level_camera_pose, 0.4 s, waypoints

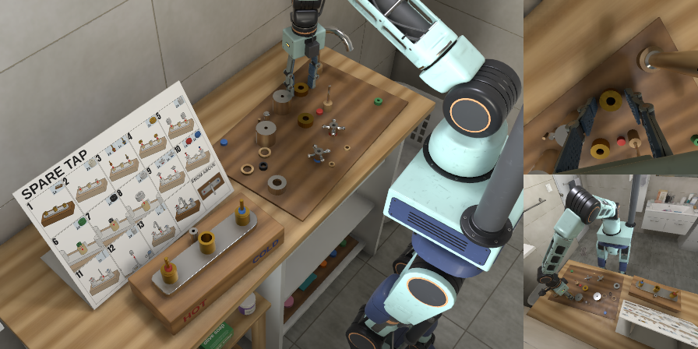R 99 1092 1244, 0 100 0, 87 0 50, 57. Base. Camera 1126, -1 76 65, 100 1 0
R525773561500600500587500550057 B500500500

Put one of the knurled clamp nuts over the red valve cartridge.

R525773561500600500587500550030
